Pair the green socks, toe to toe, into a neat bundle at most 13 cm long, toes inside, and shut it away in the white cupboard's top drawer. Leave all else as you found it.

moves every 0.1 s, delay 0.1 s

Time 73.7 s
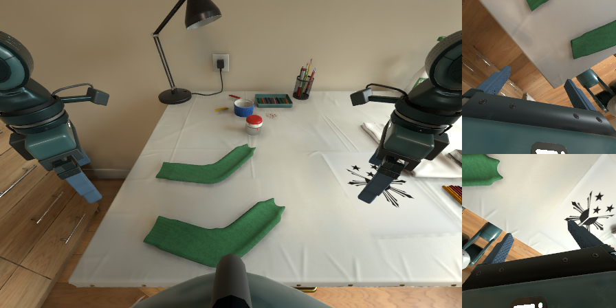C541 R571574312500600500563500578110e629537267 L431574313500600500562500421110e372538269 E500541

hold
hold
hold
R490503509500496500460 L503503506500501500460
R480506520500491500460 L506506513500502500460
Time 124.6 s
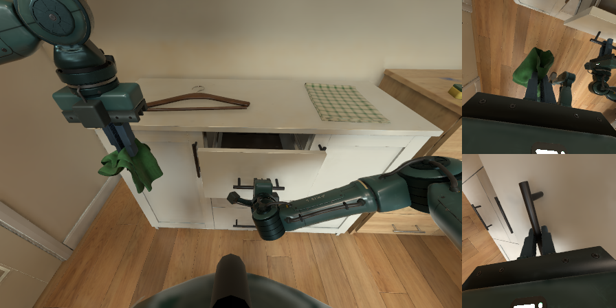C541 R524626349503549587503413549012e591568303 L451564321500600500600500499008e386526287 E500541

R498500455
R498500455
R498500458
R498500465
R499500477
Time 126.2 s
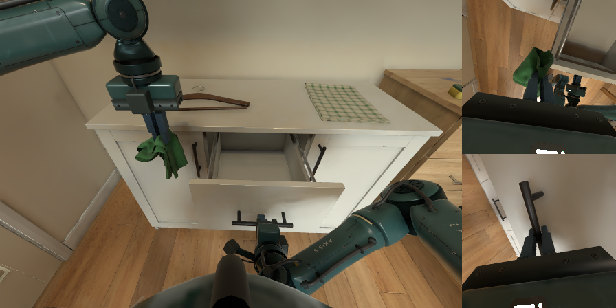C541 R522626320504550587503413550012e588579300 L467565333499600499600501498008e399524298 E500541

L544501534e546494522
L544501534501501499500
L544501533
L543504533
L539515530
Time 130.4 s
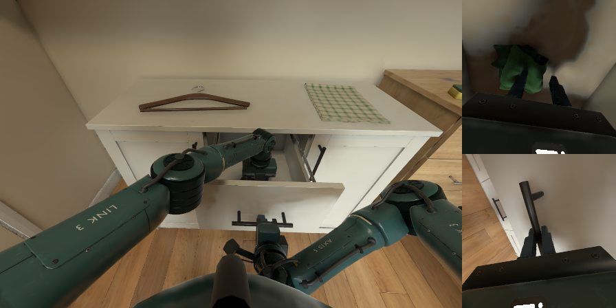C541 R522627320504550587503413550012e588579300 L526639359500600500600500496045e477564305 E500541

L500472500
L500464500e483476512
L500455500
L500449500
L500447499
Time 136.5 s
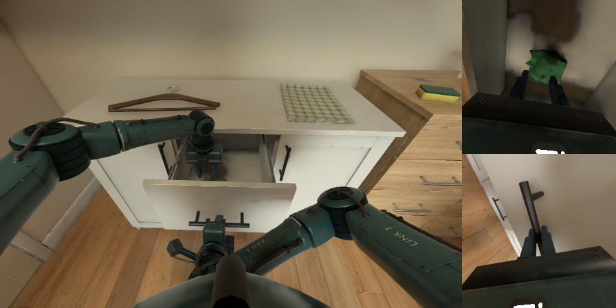C541 R493627320505550586503413550012e559587302 L481627361500600500600500496042e426555313 E500541

hold
L500500500
L500501500500500499500
L499508500500500494500
L499515501500500489500
L499521501500500488500
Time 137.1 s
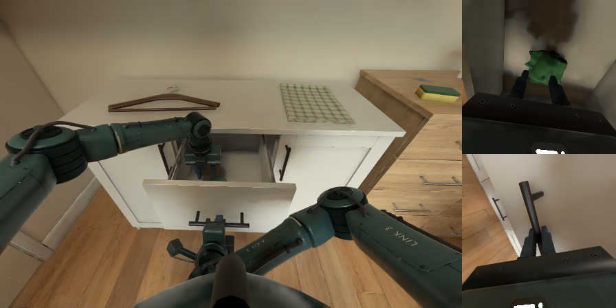C541 R493627320505550586503413550012e559587302 L481629361506600500600494496042e424556313 E500541

L499523501500500490500
L500523501500500493500
L500520501500500496500
L501511500
hold
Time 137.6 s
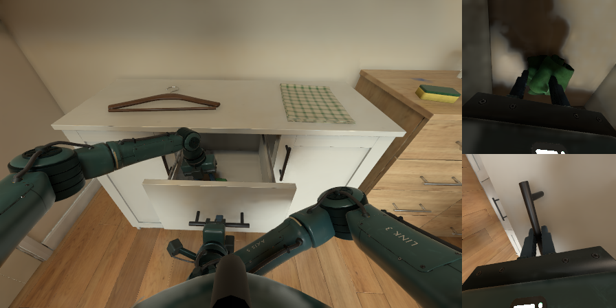C541 R493627320505550586503413550012e559587302 L481640362520598499598480496042e420565310 E500541

L500500500500500500500
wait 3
L503500500500500500460
L506500500500500500460
L507500500500500500463e506498503
L505500500e504497502
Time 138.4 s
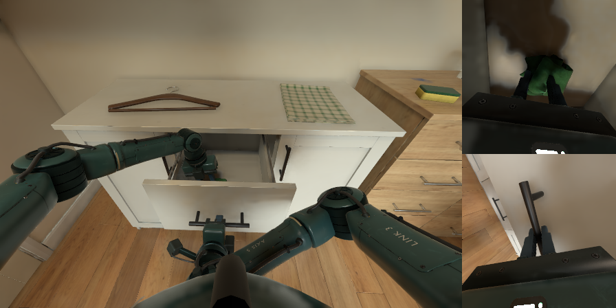C541 R493627320505550586503413550012e559587302 L483641362520598499598480496024e422565310 E500541

L503500500
hold
hold
hold
hold
L503490500500500502500
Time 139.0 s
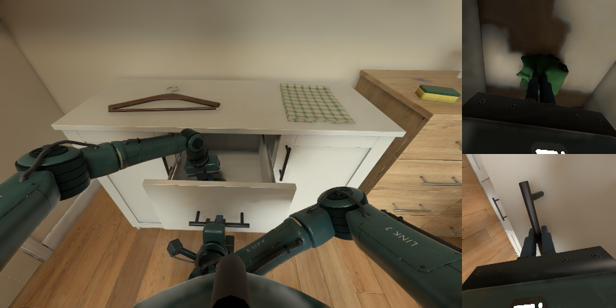C541 R493627320505550586503413550012e559587302 L484641362520598499598480496005e423565310 E500541

L507480499500500504500
L513475500500500506500
L517477499500500507500
L523481499500500509500
L527488499500500511500
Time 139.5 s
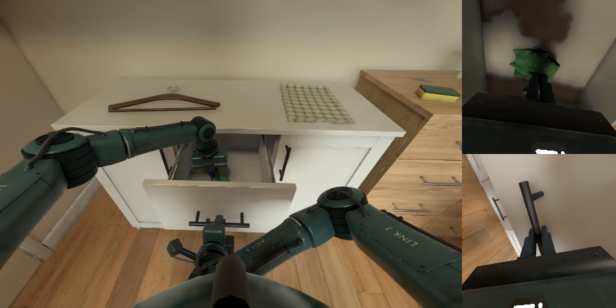C541 R493627320505550586503413550012e559587302 L490630361510599500599490496005e427559313 E500541

L530498499500500511500
L529506500500500511500
L525513499500500509500
L522516499501500507500
L517518500501500506500
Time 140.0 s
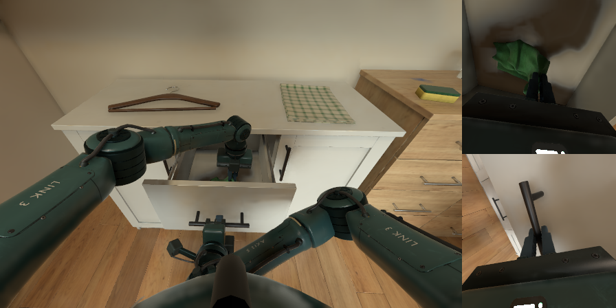C541 R493627320505550586503413550012e558587302 L504632361491600500600509496005e451559314 E500541

L514518500500500504500
L510517500500501502500
L506515499
L503509500
hold
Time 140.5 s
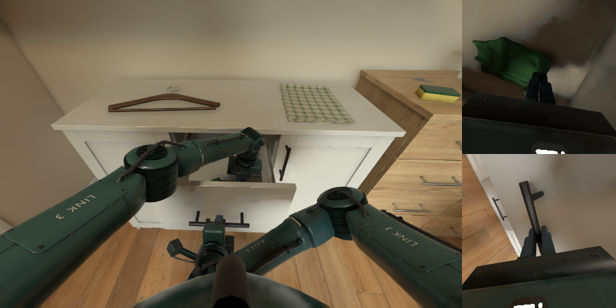C541 R493627320505550586503413550012e559587302 L510641360486599500599514496005e467565309 E500541

L500500500
hold
hold
L500500500500500500525
hold
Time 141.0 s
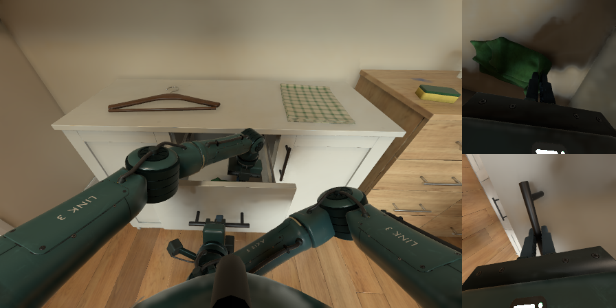C541 R493627320505550586503413550012e559587302 L510641360487599500599513496005e467565309 E500541

hold
hold
hold
hold
L501498500
L503490500500499498500
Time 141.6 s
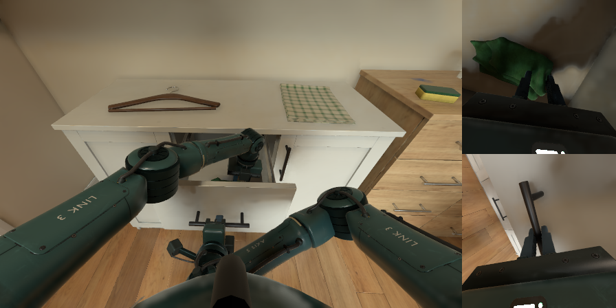C541 R493627320505550586503413550012e559587302 L510641360486599500599514496030e467565309 E500541

L505479501501499495500e484485509
L500470501501499494500e474479512
L493467499500500495500
L481471499499500495500
L468479500499500496500
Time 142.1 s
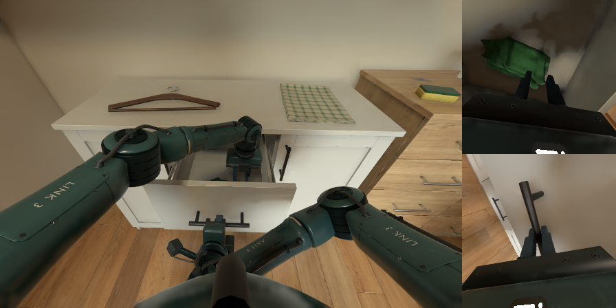C541 R493627320505550586503413550012e559587302 L510629360494600501600506497030e457557314 E500541

L458490501500500497500
L455498501500500498500
L460502500499500498500e461497496
L469502500
L483501500
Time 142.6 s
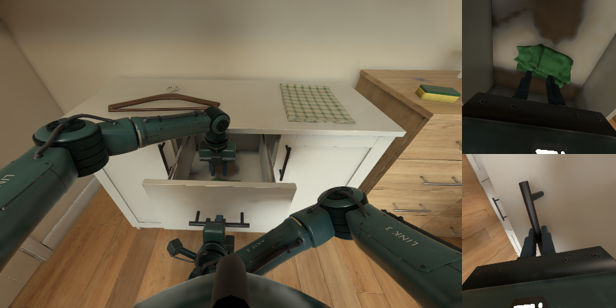C541 R493627320505550586503413550012e559587302 L488624361500600500600500497030e430553314 E500541

L495501500500500500500
hold
hold
L496510503500500500528
L493520505
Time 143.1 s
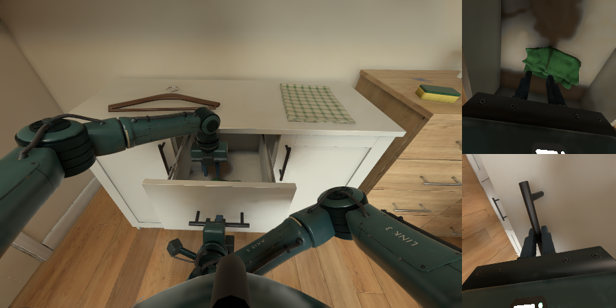C541 R493627320505550586503413550012e559587302 L485625361500600500600500497031e429553314 E500541

L492526505
L493525505
L495524504
L497521502
L498519501
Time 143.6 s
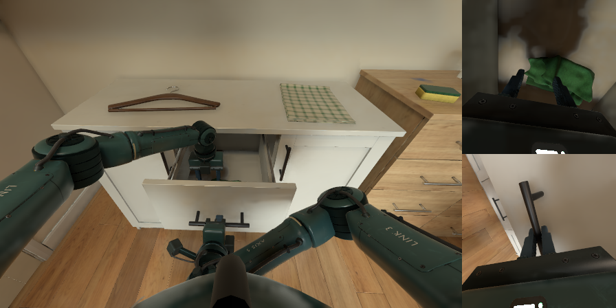C541 R493627320505550586503413550012e559587302 L482639364500600500600500497058e431562313 E500541

L499516501
L500509501
L500503500
hold
hold
hold
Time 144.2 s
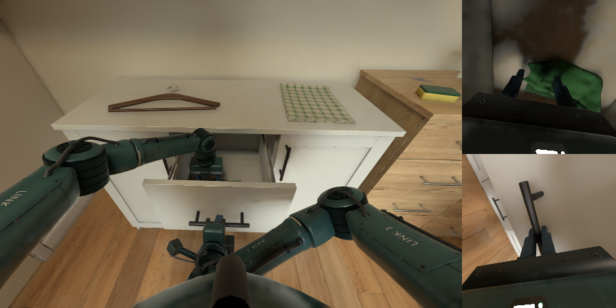C541 R493627320505550586503413550012e559587302 L482643364500600500600500497058e432564312 E500541

L501500500500500500460
L504500500499500500460
L507500500499500500460
L509500500500500500460
L509500500501500500461e507497502
L509500500
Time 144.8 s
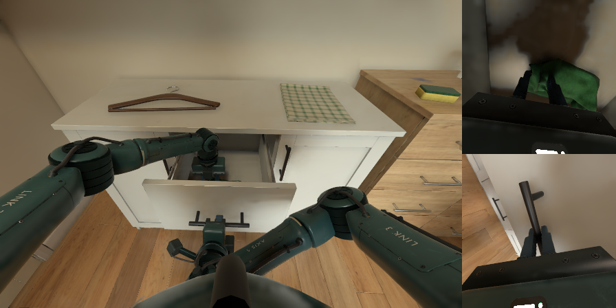C541 R493627320505550586503413550012e559587302 L485643364500600500600500497025e435564313 E500541

L507500500500500500500
L505500499
L503500500
L502500500
hold
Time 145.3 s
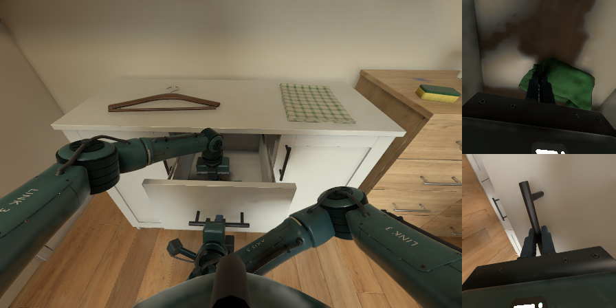C541 R493627320505550586503413550012e559586302 L487643364500600500600500496005e437564313 E500541

hold
hold
L501495499500500506500
L503491498500500512500
L507490498500501517500
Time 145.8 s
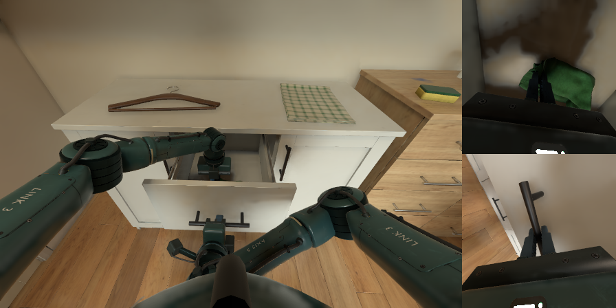C541 R493627320505550586503413550012e559586302 L488642363495600500600505496005e439563313 E500541

L508492497500500520500
L510495497501500522500
L510499497501500521500
L509503498500500517500
L507506499500500512500
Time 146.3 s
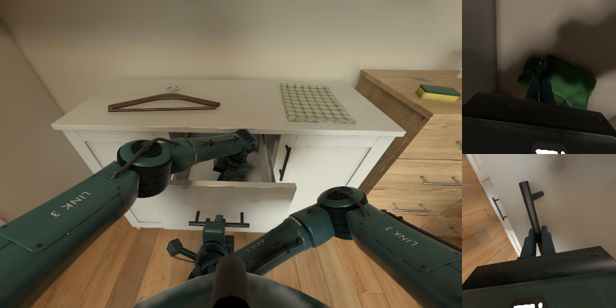C541 R493627320505550586503413550012e559586302 L493639362460592501592540496005e463563311 E500541

L504504498501501507500
L501501499501501503500
hold
hold
hold
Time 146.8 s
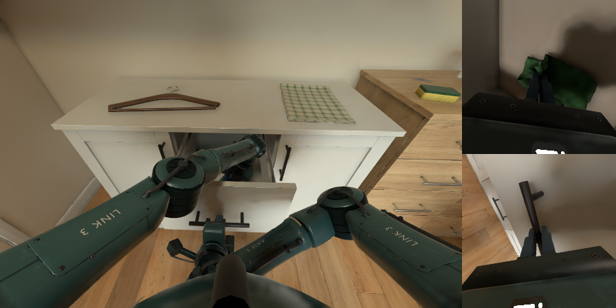C541 R493627320505550586503413550012e559587302 L494640362452588502588548496005e478567304 E500541

hold
L500501500500500500517
hold
hold
hold
L501499500
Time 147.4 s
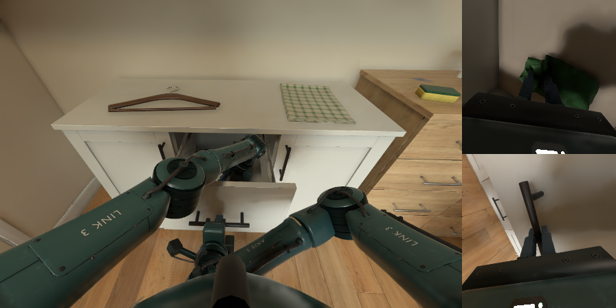C541 R493627320505550586503413550012e559586302 L494640362452588502588548496022e478567304 E500541

L505496500500500495500
L509491499500500490500
L513483499499499485500
L518476499499499481500e461477517
L520472498500500478500e459477515
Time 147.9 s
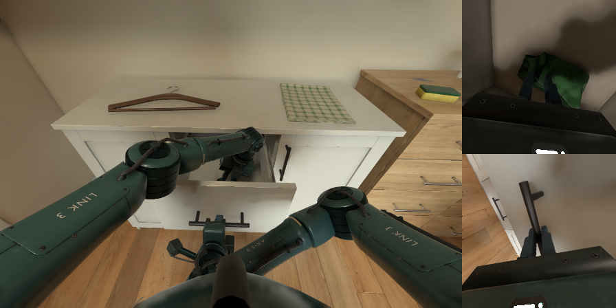C541 R493627320505550586503413550012e559586302 L499635361467594501594533496022e467562310 E500541

L521472497500500478500e462482510
L519476498499500481500
L514483498499500486500
L507491499500500492500
L503497499
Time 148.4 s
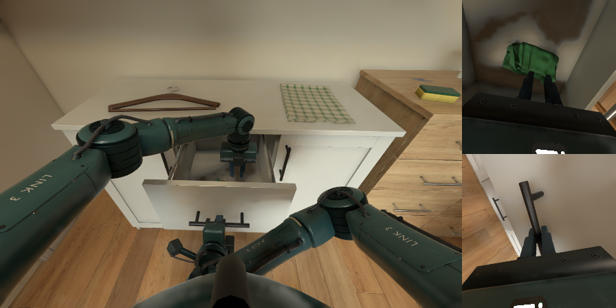C541 R493627320505550586503413550012e559587302 L508623360500600500600500496022e449554315 E500541

hold
hold
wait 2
L488503501500500500518
L475505502
L463506503
